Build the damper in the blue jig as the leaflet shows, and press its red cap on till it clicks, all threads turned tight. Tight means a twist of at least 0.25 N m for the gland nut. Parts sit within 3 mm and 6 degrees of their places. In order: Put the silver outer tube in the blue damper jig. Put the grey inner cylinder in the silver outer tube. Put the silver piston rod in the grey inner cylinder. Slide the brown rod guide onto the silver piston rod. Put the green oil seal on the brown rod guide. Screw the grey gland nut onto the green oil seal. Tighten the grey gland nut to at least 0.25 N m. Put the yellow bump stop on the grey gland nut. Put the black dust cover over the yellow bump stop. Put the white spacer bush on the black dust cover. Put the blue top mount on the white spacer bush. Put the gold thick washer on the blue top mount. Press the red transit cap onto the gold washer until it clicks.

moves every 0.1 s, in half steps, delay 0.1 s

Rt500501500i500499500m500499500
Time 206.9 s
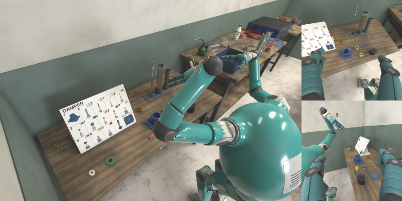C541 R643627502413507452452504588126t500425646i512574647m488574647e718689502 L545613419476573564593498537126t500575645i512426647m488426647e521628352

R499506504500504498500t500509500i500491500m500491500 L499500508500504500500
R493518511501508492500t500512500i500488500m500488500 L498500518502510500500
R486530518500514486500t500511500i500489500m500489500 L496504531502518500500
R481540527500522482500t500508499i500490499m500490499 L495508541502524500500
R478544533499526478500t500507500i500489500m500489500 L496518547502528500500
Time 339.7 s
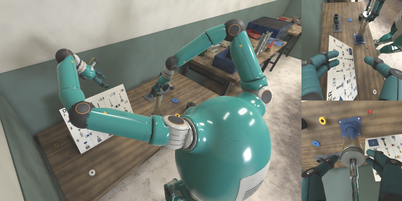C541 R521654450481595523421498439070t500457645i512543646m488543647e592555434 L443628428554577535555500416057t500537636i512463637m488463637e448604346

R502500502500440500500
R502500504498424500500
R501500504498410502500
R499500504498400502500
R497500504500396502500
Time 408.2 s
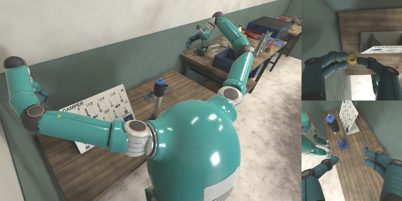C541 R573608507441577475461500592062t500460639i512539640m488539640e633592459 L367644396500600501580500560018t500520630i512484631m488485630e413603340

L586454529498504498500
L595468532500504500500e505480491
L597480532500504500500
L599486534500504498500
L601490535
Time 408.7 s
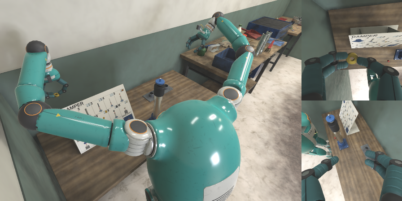C541 R573608507441577474461500592062t500460639i512539640m488539640e633592459 L391632404499600500582501557018t500520630i512484631m488485630e415598338

L601492533500502498500
L599492534500504498500
L599490534
L599490534500502498500
L599490536500504500500e510488545
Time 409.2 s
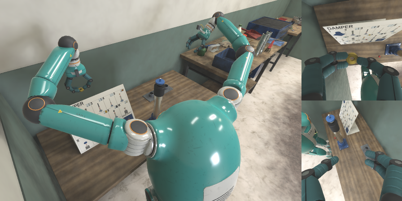C541 R573608507441577475461500592062t500460639i512539640m488539640e633592459 L419629414500600500584501555018t500520630i512484631m488485630e415597345

L599492534e515482551
L599492534500502498500e519478552
L599490534502504498500e523474552
L599490534e527474557
L599492534500502500500e532478564
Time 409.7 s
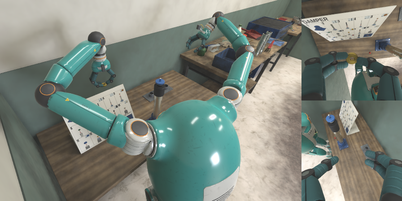C541 R573608507441577475461500592062t500460639i512539640m488539640e633592459 L446627424500600500585500552018t500520630i512484631m488485630e420592359

L599492534500504500500e535484566
L599492534e541484569
L597490534500502498500e547482567
L597490534500504498500
L599490534
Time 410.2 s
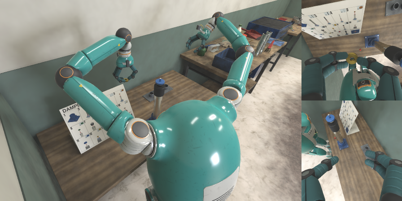C541 R573608507441577475461500592062t500460639i512539640m488539640e633592458 L477624434500600500587500550018t500520630i512484631m488485630e434585381

L599494534500502500500
L599492534502504500500
L599490534502504500500
L597490534
L589494531500502500500
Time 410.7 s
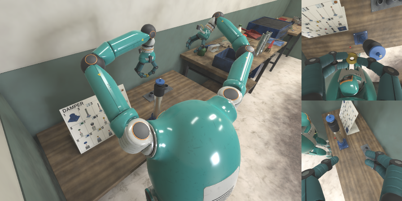C541 R573608507441577475461500592062t500460639i512539640m488539640e633592459 L501622443500600500588500547018t500520630i512484631m488485630e449582394

L576496527500504500500e569488532
L555506519
L532516510
L513512504
L502504502
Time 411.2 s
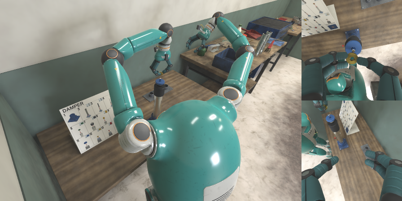C541 R573608507441577475461500592062t500460639i512539640m488539640e633592459 L520622449499600499589501545018t500520630i512484631m488485630e465581403

hold
hold
L498506502505502495500
L497514504509502493500
L496522502509500495500
L498526500505500495500t500492495i500505498m500505498
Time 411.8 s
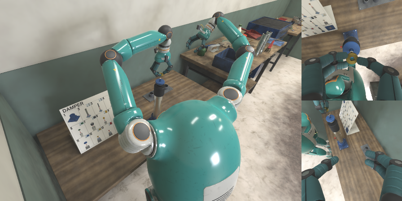C541 R573608507441577475461500592062t500460639i512539640m488539640e633592459 L520625450502600503589496545018t500520630i512484631m488485630e462582402

L500524500
L500522500
L500520500
L500520500
L500520500
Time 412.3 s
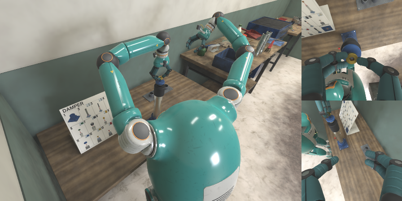C541 R573608507441577475461500592062t500460639i512539640m488539640e633592459 L520631450504600506589494545018t500519630i512483631m488484631e459586403

L500520500
L500512500
hold
hold
Lt500494497m500505498
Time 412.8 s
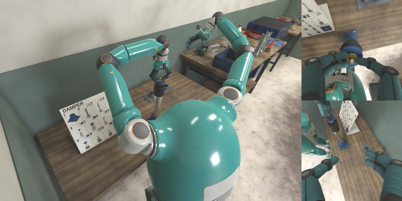C541 R573608507441577475461500592062t500460639i512539640m488539640e633592459 L520635450504600506589494545018t500519630i512483631m488484631e458587403

Lt500498499i500502499m500502499
Lt500501500i500499500m500499500
Lt500502500i500498500m500498500
Lt500504500i500496500m500496500
Lt500505500i500495500m500495500
Lt500511501i500488500m500487500
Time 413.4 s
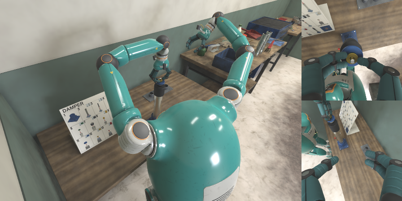C541 R573608507441577475461500592062t500460639i512539640m488539640e633592459 L520635450504600506589494545022t500521630i512482631m488483631e458587403

Lt500509500m500488500
hold
Li500496499
hold
L500488500
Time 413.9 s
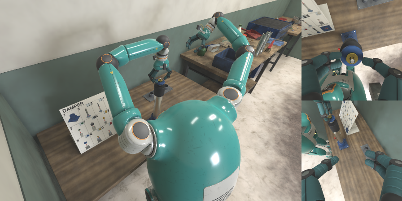C541 R573608507441577475461500592062t500460639i512539640m488539640e633592459 L520635450504600506589494545044t500532630i512470631m488470631e458587403

L500472500
L500460498
L500454498
L498456500
L498468500
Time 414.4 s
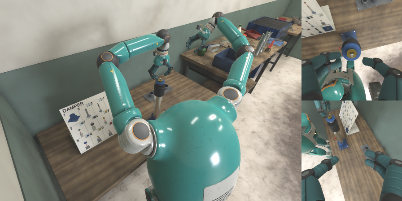C541 R573608507441577475461500592062t500460639i512539640m488539640e633592459 L519625450504600506589493545045t500532630i512469631m488470631e460583402

L500482500
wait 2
L500500500
Lt500503504i500497504m500496504
Lt500512511i500485512m500485512
Lt500526516i500469516m500469516
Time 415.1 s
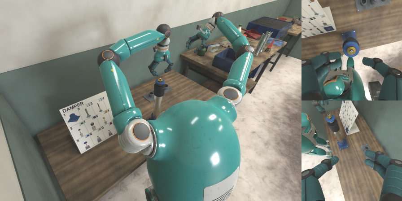C541 R573608507441577475461500592062t500460639i512539640m488539640e633592459 L519622450504600506589494545049t500534632i512467633m488467633e461582401

Lt500538512i500467512m500467512
Li500472505m500472505
hold
Lt500507498m500493499
Lt500503499
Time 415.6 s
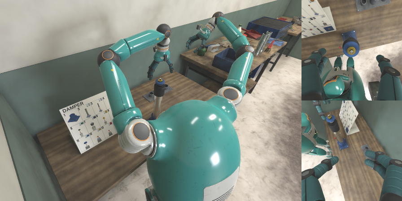C541 R573608507441577475461500592062t500460639i512539640m488539640e633592459 L519622450504600506589494545126t500573646i512428647m488428647e461582401

Lt500498500i500502500m500502500
L489500489t500489500i500511500m500510500
L475500475500502502500t500487500i500511500m500512500
L457500461500506502500t500489499i500510499m500511499
L443500449498508500500t500492499i500510499m500510499
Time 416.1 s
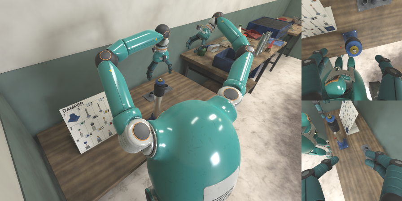C541 R573608507441577475461500592062t500460639i512539640m488539640e633592459 L517622447504600506590494544113t500566646i512436647m488435647e458581400

L436506438498510500500t500494500i500510500m500511500e429504451
L433514434498512500500t500495500i500511500m500512500e428508445
L437530431498514502500t500495500i500512500m500512500e430518444
L445546434498516502500t500493500i500511500m500512500e437526448
L460564443496516501500t500492500i500512500m500512500
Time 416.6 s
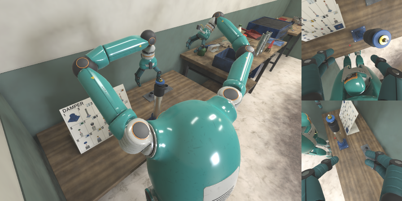C541 R573607507441577475461500592062t500460639i512539640m488539640e633592459 L500626431503600505594495535087t500556645i512450647m488451647e439584386

L476578453496516501500t500491500i500512500m500512500
L491590465496514502500t500491500i500512500m500512500
L507594475498514502500t500491500i500512500m500512500
L516596484498512500500t500492500i500511500m500506500
L523596489498510500500t500489500i500505500m500505500e504544528
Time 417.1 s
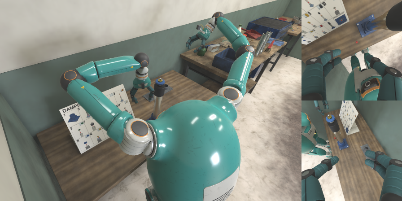C541 R573608507441577475461500592062t500460639i512539640m488539640e633592459 L495648419502600503598497521058t500543645i512467647m488468647e429595381

L525596493500510500500t500488500i500504500m500504500e508544531
L525596493500512500500t500488500e512550533
L525594493500512500500t500498499i500504499m500504499
L525596493500510500500t500498500i500501500m500501500
L525598493498510500500t500498500i500502500m500501500
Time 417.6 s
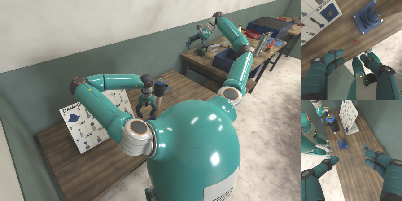C541 R573607507441577475461500592062t500460639i512539640m488539640e633592459 L501675416502600502599498510037t500529645i512475647m488475647e431609389

L525596493500510502500t500493499i500504499m500504499
L523594493500510502500t500499500i500499500m500499500
L521594493500512500500t500499500i500499500m500499500
L518588496500510500500e520554514
L512578496500508500500
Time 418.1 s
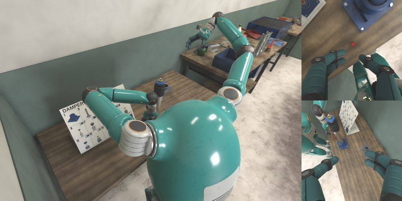C541 R573608507441577475461500592062t500460639i512539640m488539640e633592459 L508702415500600500600500500033t500526645i512476646m488476646e437628396

L506560499500506500500
L504544499500504500500
L500524500
L500508500502502500500
hold
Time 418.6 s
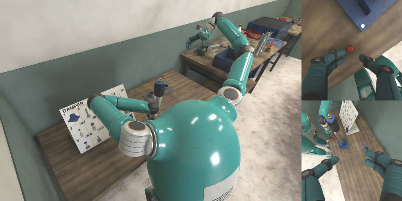C541 R573608507441577475461500592062t500460639i512539640m488539640e633592459 L509717414500600500600500495034t500526645i512476646m488475646e440637398

L500500500500500500500
hold
L499508504
L497520508
L497528508
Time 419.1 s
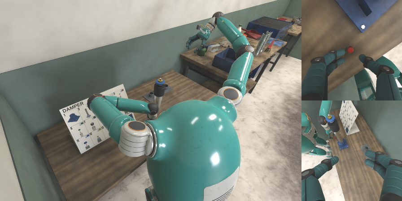C541 R573608507441577475461500592062t500460639i512539640m488539640e633592459 L509719415500600500600500495034t500526645i512476646m488475646e441638397

L499532506
L500530502
L500526500
L500516500
hold
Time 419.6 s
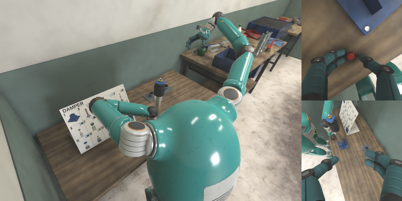C541 R573608507441577475461500592062t500460639i512539640m488539640e633592459 L509726416500600500600500494034t500526645i512476646m488475646e441642397

hold
Lt500498500i500502500m500502500
Lt500496500i500505500m500504500
Lt500496500
Lt500496500i500505500m500504500
Lt500496500i500505500m500504500
Lt500496500i500505500m500504500
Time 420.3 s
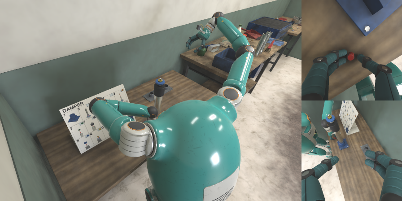C541 R573608507441577475461500592062t500460639i512539640m488539640e633592459 L509726416500600500600500494023t500521645i512481646m488480646e442643397

Lt500496500i500505500m500504500
Lt500496500i500505500m500504500
Lt500496500i500505500m500504500
Lt500496500i500505500m500504500
Lt500496500i500505500m500504500
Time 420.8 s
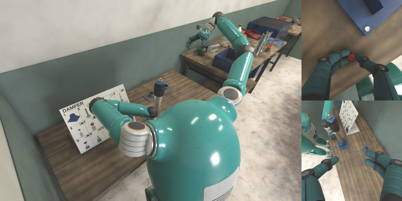C541 R573608507441577475461500592062t500460639i512539640m488539640e633592459 L509726416500600500600500494012t500516645i512488647m488485646e442643397

Lt500501500i500502500m500504500
Lt500498499i500502499m500501499
Lt500493497i500505497m500504498
Lt500487495i500509496m500507497
Lt500486494i500510496m500509497
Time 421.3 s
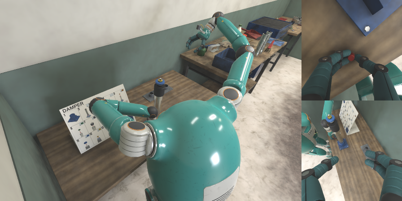C541 R573608507441577475461500592062t500460639i512539640m488539640e633592459 L509726416500600500600500494009t500514645i512490646m488487646e442643397

L500498500
L500484500m500510496
L498466500m500511496
L496446501
L492430501500498500500
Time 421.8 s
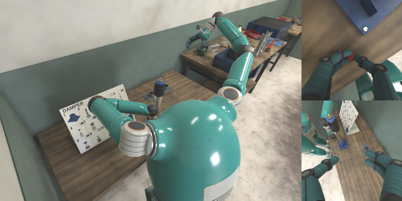C541 R573608507441577475461500592062t500460639i512539640m488539640e633592459 L509721416500600500600500494006t500513644i512492646m488487646e441641397

L486414504500496500500
L479402507498496500500e479426493
L477398509498494500500
L477398509
L479398507500494500500
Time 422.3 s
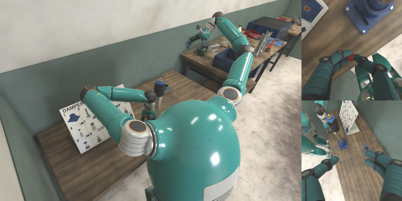C541 R573608507441577475461500592062t500460639i512539640m488539640e633592459 L503693418500600500600500499006t500513644i512492646m488487646e434620394

L477396507500494502500
L477398509498494502500
L479398509498494500500
L479398509498496500500e492436471
L477398509498496500500
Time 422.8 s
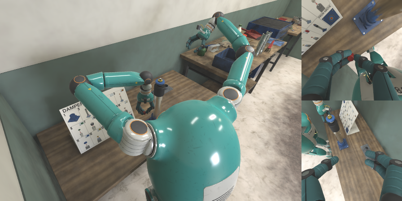C541 R573608507441577475461500592062t500460639i512539640m488539640e633592459 L498667419500600500600500504006t500513644i512492646m488487646e431606388

L479398509500494500500
L479398509500494500500
L482396514500494502500
L488398518498492502500
L504400528498492502500e531448506
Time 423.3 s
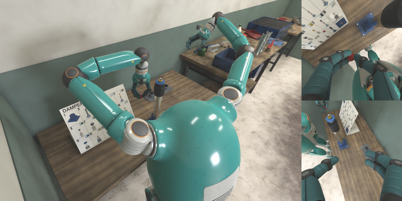C541 R573608507441577475461500592062t500460639i512539640m488539640e633592459 L492638422500600500600500509006t500513644i512492646m488487646e431592381

L517406538500492500500
L539426550500494500500
L558446561500494502500
L573472567500494502500t500489496i500507497m500512495
L579492568502494500500
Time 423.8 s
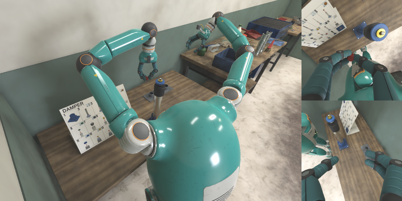C541 R573608507441577475461500592062t500460639i512539640m488539640e633592459 L502617435500600499599500516006t500513644i512492646m488487646e444580389

L575502563502494500500
L568504556
L549510540502496500500
L529520524
L514516512502498500500
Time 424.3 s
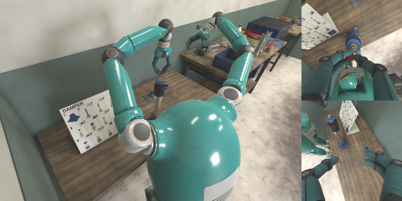C541 R573608507441577475461500592062t500460639i512539640m488539640e633592459 L520619450500600500598500520006t500513645i512492646m488487646e466580403

hold
hold
L498508502500500502500
L497518504499500504500
L498528502
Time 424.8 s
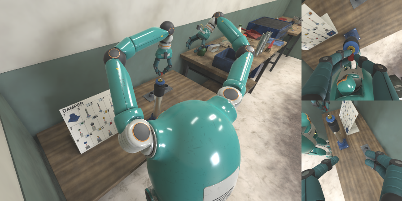C541 R573608507441577475461500592062t500460639i512539640m488539640e633592459 L520621451498600500598502521006t500513645i512492646m488487646e467581404

L500532500e496506502
L500528500
L500518500
L500512500
hold
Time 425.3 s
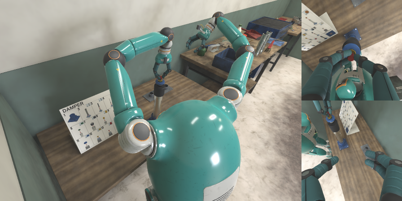C541 R573608507441577475461500592062t500460639i512539640m488539640e633592459 L520627451498600499598502521006t500513645i512492646m488487646e466583404

hold
hold
L500504500
L500508500t500485492i500509496m500515493
L500512500t500484492i500510496
L500512500t500483492i500511496m500516493
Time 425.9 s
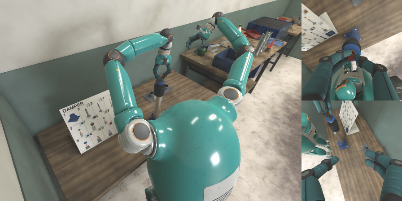C541 R573608507441577475461500592062t500460639i512539640m488539640e633592459 L520629451498600499598502521006t500512644i512492646m488487646e466583404

L500512500t500484493
L500514500
L500514500
hold
Li500508497
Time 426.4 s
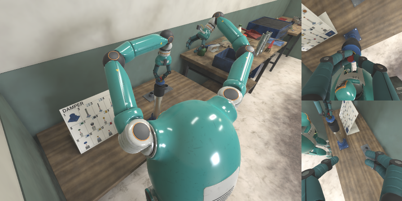C541 R573608507441577475461500592062t500460639i512539640m488539640e633592459 L520630451498600500598502521003t500512644i512494645m488488645e465584404

hold
L498510500
L498504500
L500496500
L500488500
L500484500
L500484500
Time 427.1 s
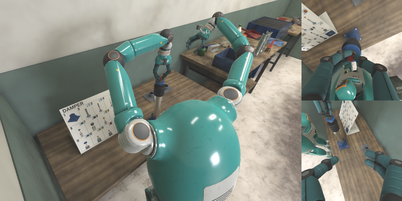C541 R573608507441577475461500592062t500460639i512539640m488539640e633592459 L520629451498600499598502521005t500512644i512493646m488487646e465584405

hold
hold
hold
L500502500
L500506500
L500508500
